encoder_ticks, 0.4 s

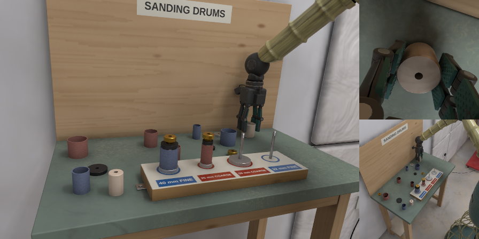R joints 136 49 3 91 -51 -48 27, 708 -616 902, 0 1 -100, -40 -91 -1, 46. Torso joints 671. Camera 198 245 1180, 69 -67 -27, -68 -73 5
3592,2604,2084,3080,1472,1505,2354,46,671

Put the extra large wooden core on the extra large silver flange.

3668,2577,2055,3166,1463,1509,2413,38,673
